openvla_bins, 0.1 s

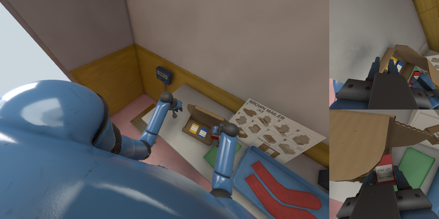R 361 162 777, 11 26 96, 97 20 -17, 53. L 109 2 828, 44 31 85, 90 -10 -43, 26. Base. Camera 856, 0 -57 -82

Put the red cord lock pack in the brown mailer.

109 119 136 131 138 141 131 128 128 128 128 128 128 71 128 128 128
